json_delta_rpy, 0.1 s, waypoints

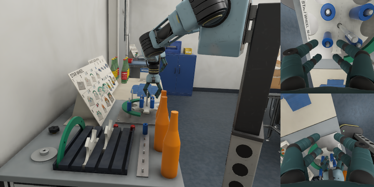R 462 -308 211, -2 -3 -100, -99 -14 3, 28, tips 18 -23 131, 19 22 130, -19 22 130, -19 -22 130. L 412 -137 83, 0 -2 -100, 89 45 -1, 37, tips 18 27 131, 19 -27 131, -19 -21 130, -19 21 130. Base. Camera -78 879 426, 47 -83 -29, -86 -50 4

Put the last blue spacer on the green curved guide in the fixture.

{"right": {"position": {"x": -15.2, "y": 19.1, "z": -7.2}, "rotation": {"roll": -0.1, "pitch": 0.0, "yaw": 0.0}, "grip": 0.32, "thumb": {"thumb_x": 0.0, "thumb_y": -3.2, "thumb_z": 1.0}, "index": {"index_x": 0.0, "index_y": 4.3, "index_z": 1.3}, "middle": {"middle_x": 0.0, "middle_y": 4.2, "middle_z": 1.3}, "ring": {"ring_x": 0.0, "ring_y": -4.3, "ring_z": 1.3}}, "left": {"position": {"x": 0.9, "y": 8.4, "z": 93.6}, "rotation": {"roll": 0.0, "pitch": 0.3, "yaw": 0.6}, "grip": 0.32, "thumb": {"thumb_x": 0.0, "thumb_y": -0.9, "thumb_z": 0.0}, "middle": {"middle_x": 0.0, "middle_y": -4.4, "middle_z": 0.7}, "ring": {"ring_x": 0.0, "ring_y": 4.7, "ring_z": 0.3}}, "base": {"forward": 0.3, "left": -0.2, "turn_left": 0.0}}
